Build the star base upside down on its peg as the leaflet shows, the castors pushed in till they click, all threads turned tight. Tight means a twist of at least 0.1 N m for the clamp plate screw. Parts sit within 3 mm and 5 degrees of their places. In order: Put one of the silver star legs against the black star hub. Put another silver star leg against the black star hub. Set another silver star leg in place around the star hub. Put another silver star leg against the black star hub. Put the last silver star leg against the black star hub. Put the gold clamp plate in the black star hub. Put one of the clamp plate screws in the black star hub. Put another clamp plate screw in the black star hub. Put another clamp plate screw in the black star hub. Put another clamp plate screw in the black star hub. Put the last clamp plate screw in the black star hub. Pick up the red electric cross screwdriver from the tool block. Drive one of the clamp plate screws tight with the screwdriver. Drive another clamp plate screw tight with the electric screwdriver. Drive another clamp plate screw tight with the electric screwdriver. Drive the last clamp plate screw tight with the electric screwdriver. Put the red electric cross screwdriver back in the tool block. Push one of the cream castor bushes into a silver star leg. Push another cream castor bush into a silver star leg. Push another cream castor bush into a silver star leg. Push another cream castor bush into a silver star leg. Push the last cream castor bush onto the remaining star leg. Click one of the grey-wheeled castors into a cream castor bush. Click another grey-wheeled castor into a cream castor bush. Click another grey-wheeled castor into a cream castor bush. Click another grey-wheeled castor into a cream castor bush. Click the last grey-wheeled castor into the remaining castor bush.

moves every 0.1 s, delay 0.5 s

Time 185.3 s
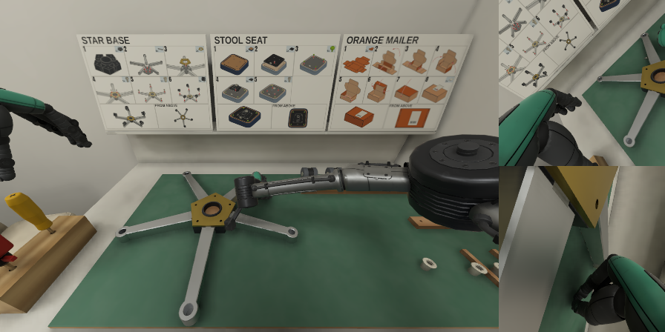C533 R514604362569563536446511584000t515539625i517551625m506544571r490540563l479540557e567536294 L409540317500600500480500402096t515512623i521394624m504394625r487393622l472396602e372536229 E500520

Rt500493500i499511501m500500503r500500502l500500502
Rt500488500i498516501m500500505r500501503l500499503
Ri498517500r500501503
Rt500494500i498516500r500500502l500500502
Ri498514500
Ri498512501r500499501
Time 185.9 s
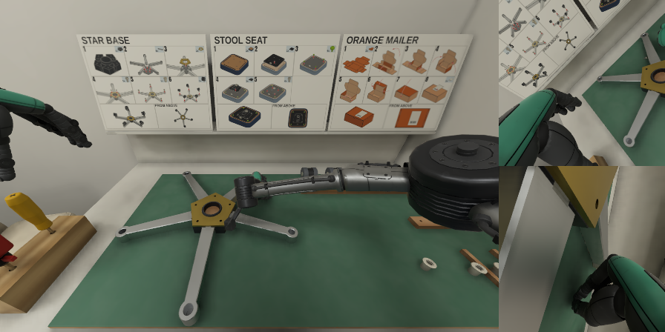C533 R514604362569563536447511584000t515538624i517551625m506544570r490540562l479540556e566536294 L409540317500600500480500402096t515512623i521394624m504394625r487393622l472396602e372536229 E500520

Rt500501500
Ri498509502
Ri499509502
Ri499508502
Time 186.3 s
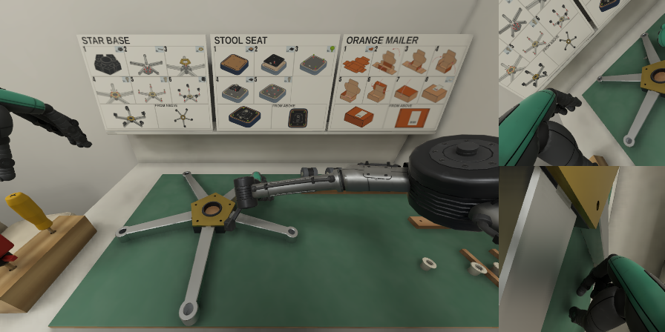C533 R514604362569563536446511584010t515528624i516561624m506544574r490541565l478539559e566536294 L409540317500600500480500402096t515512623i521394624m504394625r487393622l472396602e372536229 E500520

R500501501
R500495501i499507502
R500489501i499506502e501491499
R500484501i500499500e500488499
R500484499i500495499
R500490499i501494499
R500496500
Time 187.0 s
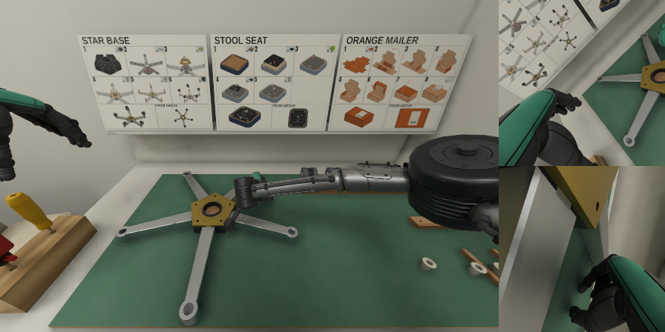C533 R514604362569564536446511584011t515529624i515566625m506544574r490540566l478539559e567536294 L409540317500600500480500402096t515512623i521394624m504394625r487393622l472396602e372536229 E500520

hold
hold
R500492500t501501500i500499500
R500484500t500503500i500497500
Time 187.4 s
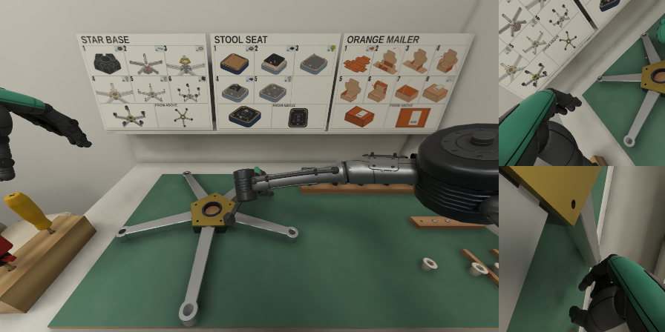C533 R514599361568564535446511584013t515529624i515570626m506544574r490540566l478539559e567532293 L409540317500600500480500402096t515512623i521394624m504394625r487393622l472396602e372536229 E500520

R500482500
R500485499t500503500i500496500
R500491500t500503500i500496500
R500496500t500503500i500496500
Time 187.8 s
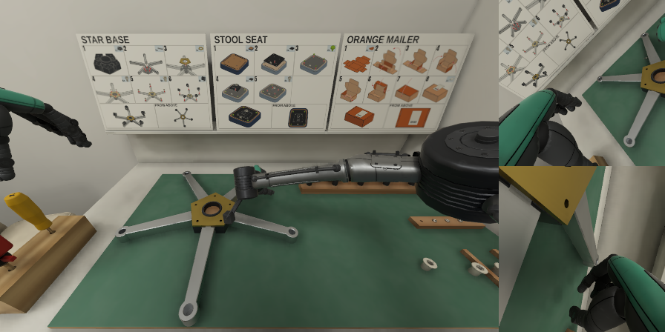C533 R514598361568564535446511584011t515529624i515566625m506544574r490540566l478539559e567532293 L409540317500600500480500402096t515512623i521394624m504394625r487393622l472396602e372536229 E500520

Rt500503500i500496500
Rt500503500i500496500
Rt500503500i501496500 B500501501
Rt500503500i501496500 B497506507
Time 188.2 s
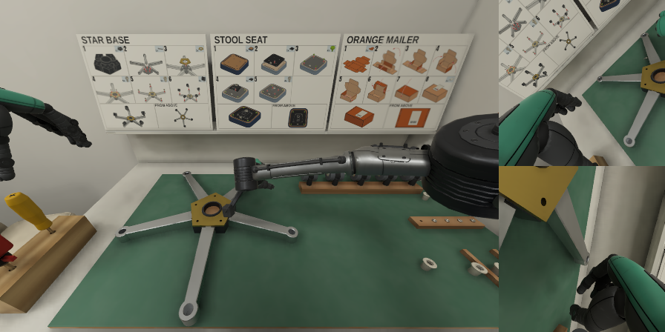C533 R514591361568564535446511584007t515531624i516564626m506544574r490540566l478539559e569529292 L409540317500600500480500402096t515512623i521394624m504394625r487393622l472396602e372536229 E500520

Rt500504500i501496500 B493517519
Ri500496500 B489527530
Rt500504500i500496499 B486533537
Rt500504500 B485535540
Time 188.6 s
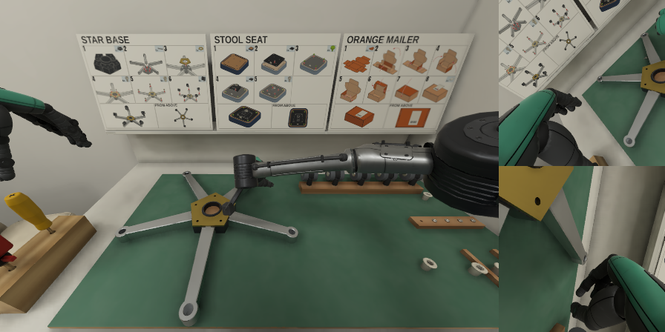C533 R514590361568564535446511584001t515535624i516559626m506544574r490540566l478539559e569529292 L409540317500600500480500402096t515512623i521394624m504394625r487393622l472396602e372536229 E500520

Rt500502500 B486531536
Rt500504498i501494498m500500499r500500499l501500499 B490523527
Ri501494499m500500497r500500497l501500498 B495512514
Rt500503499l501500497
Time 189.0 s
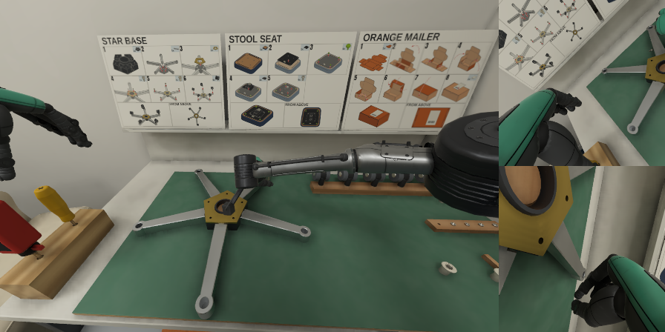C533 R514591361568564535446511584000t515539624i517554626m506544574r490540566l478539559e567529292 L409540317500600499480499402096t515512623i521394624m504394625r487393622l472396602e370535228 E500520

Rm500500497r500500497
Rm500500497r500501498l500501498
Ri501495499r500501498
Rt501505499m500500498l500501499
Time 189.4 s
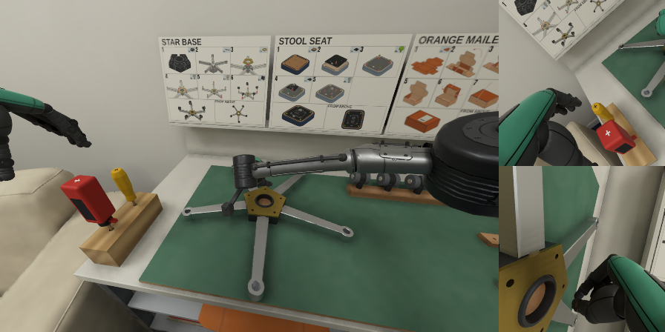C533 R514590362569563536446512584000t515541624i516553625m506544574r490540566l479539559e570529293 L409540317501600500480500402096t515512623i521394624m504394625r487393622l472396602e373536229 E500520

Rl500500499
hold
hold
Rt500504498
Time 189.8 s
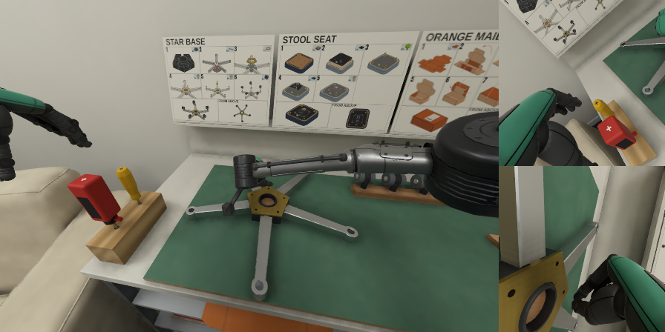C533 R514591361568564535446511584000t515539624i517551625m506544570r490540562l479539556e568529292 L409540317500600500480500402096t515512623i521394624m504394625r487393622l472396602e371535228 E500520

Ri500496498
R501500501501503502500
R504501504501508505500
R506501506502513507500i501496499
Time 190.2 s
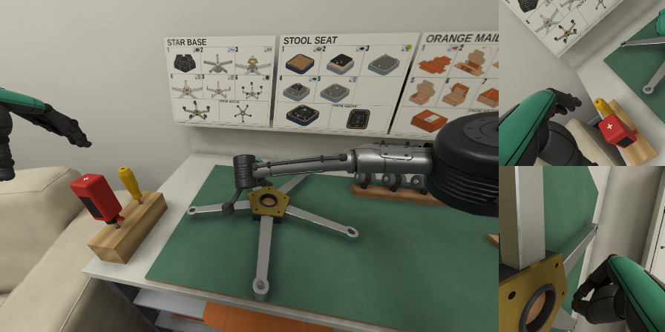C533 R514590361568564535446511584000t515540625i517551625m506544569r490541561l479540555e569529292 L409540317500600500480500402096t515512623i521394624m504394625r487393622l472396602e372536229 E500520

R507502506502515508500i501496499
R507502506503515509500i501496499
R508501507503516509500t500503499
R508502507503516509500
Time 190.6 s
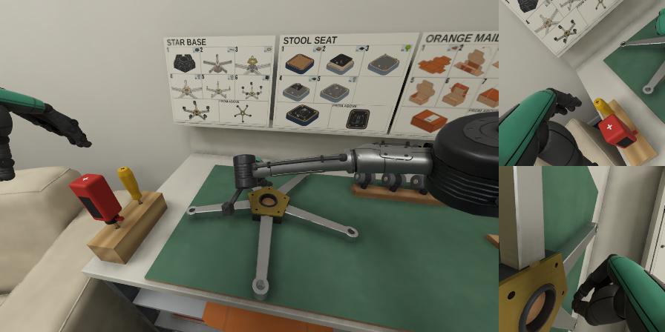C533 R514591362568564535448510585000t515540624i517551625m506544569r490541561l479540555e569529292 L409540317500600500480500402096t515512623i521394624m504394625r487393622l472396602e372536229 E500520

R507502507503516508500
R507502507503516508500e494503501
R507502506502516509500
R508501506502516509500
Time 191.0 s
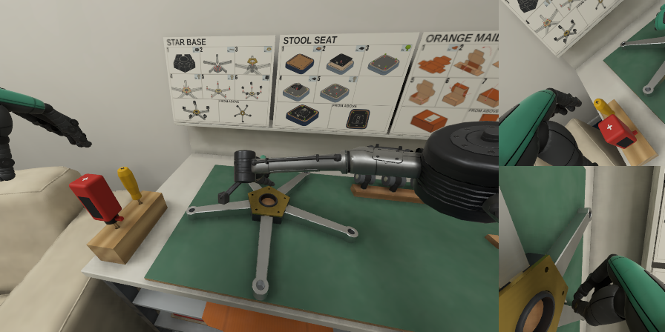C533 R517592364566572523465502594000t515540624i517551625m506544568r490541561l479540555e567532293 L409540317500600500480500402096t515512623i521394624m504394625r487393622l472396602e372536229 E500520

R508501506503516509500
R508502507503515509500
R508502506503515509500
R508502506503516508500
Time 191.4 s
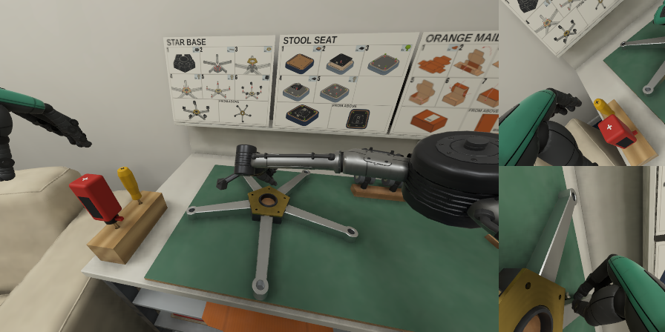C533 R520593367560579510489495599000t515540624i517551625m506544568r490541561l479540555e565535294 L409540317500600500480500402096t515512623i521394624m504394625r487393622l472396602e372536229 E500520

R508502506503516508500
R509502506502516509500
R509501506503516509500
R509502506503516509500e497502500
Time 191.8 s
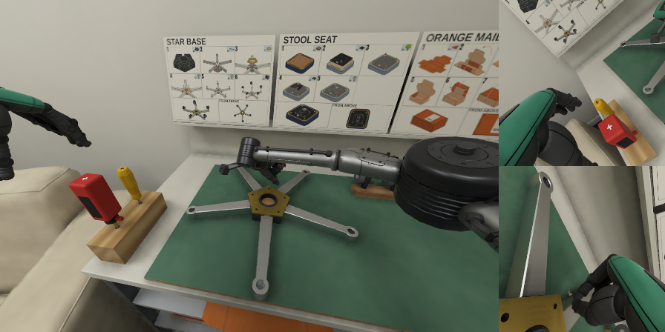C533 R523594369549587500514492599000t515540624i517551625m506544568r490541561l479540555e564537294 L409540317500600500480500402096t515512623i521394624m504394625r487393622l472396602e372536229 E500520

R508503506503515509500i500497499e496501500
R508502506503515509500
R508502505502516509500
R508502504502514508500i501497499
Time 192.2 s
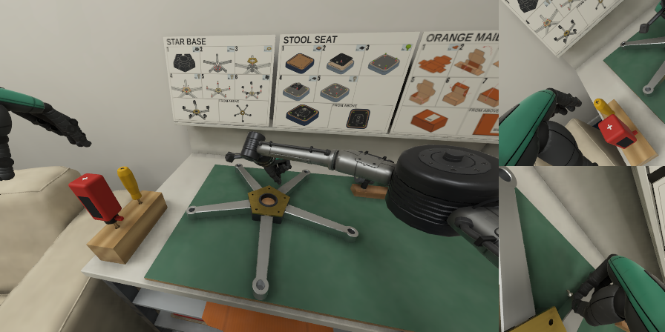C533 R526595371536593493538492592000t515540624i517551625m506544568r490541561l479540555e562540294 L409540317500600500480500402096t515512623i521394624m504394625r487393622l472396602e372536229 E500520

R507502504502512506500
R505501503502508504500
hold
R500499500500500500500
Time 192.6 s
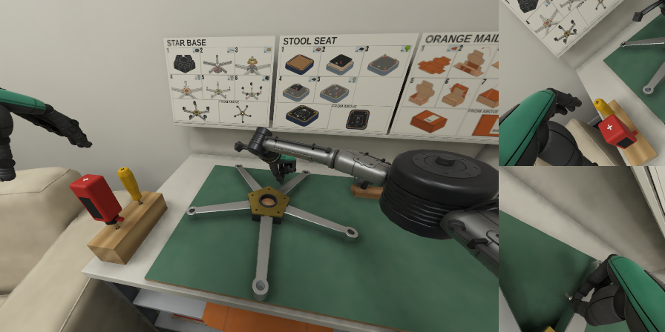C533 R529597374521597490559495580000t515540624i517551625m506544568r490541561l479540555e561542295 L409540317500600500480500402096t515512623i521394624m504394625r487393622l472396602e372536229 E500520

hold
hold
R500502500
R501506500500501499500
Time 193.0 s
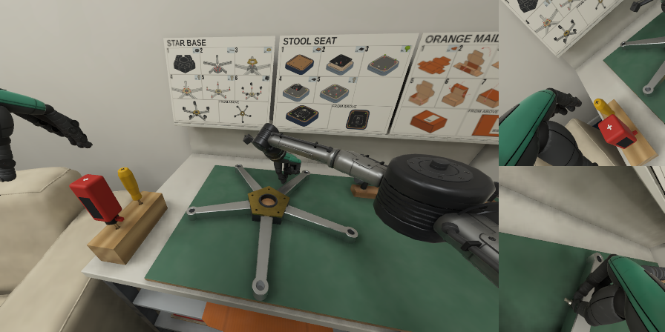C533 R531598376509599490573500568000t515540624i517551625m506544568r490541561l479540555e559543295 L409540317500600500480500402096t515512623i521394624m504394625r487393622l472396602e372536229 E500520

R501509501499502499500
R500510501499502499500
R500508501
R501506500500501500500
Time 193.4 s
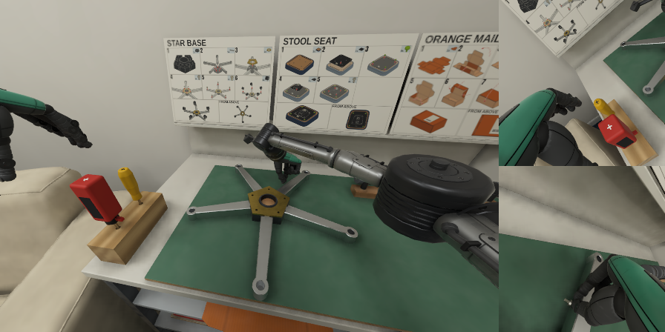C533 R531598376509599490573500568000t515540624i517551625m506544568r490541561l479540555e559543295 L409540317500600500480500402096t515512623i521394624m504394625r487393622l472396602e372536229 E500520

R501504500
R500504500
Rt500504498i500495498m500500499r500500499
Rt500502499i500498499
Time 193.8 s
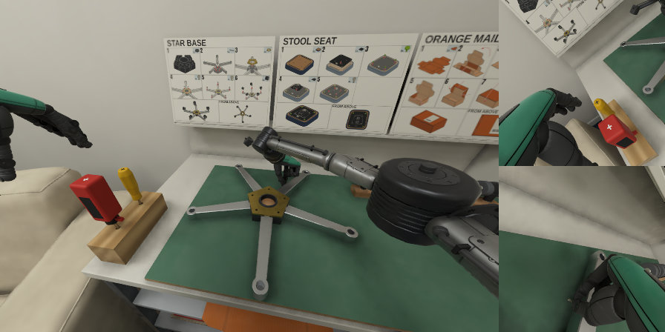C533 R531601377510599489575500567000t515540624i517551625m506544568r490541561l479540555e557545295 L409540317500600500480500402096t515512623i521394624m504394625r487393622l472396602e372536229 E500520

Ri500498499
Rt501503500
hold
R499500502500499500500i500497500
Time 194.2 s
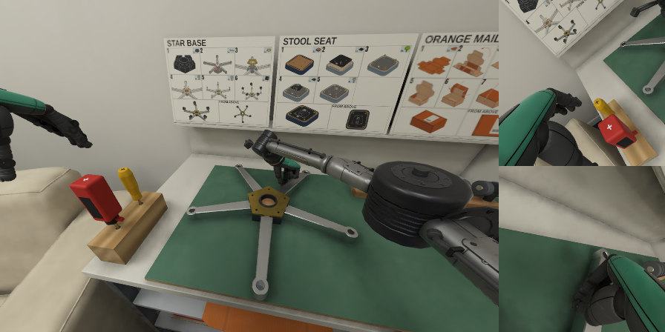C533 R531603377510599488575500566000t515541624i518550625m506544568r490541561l479540555e556546295 L409540317500600500480500402096t515512623i521394624m504394625r487393622l472396602e372536229 E500520

R496500506500498500500t500504499
R493501508500497500500i501496499
R492500509501496500500i501496499
R493499509501496501500
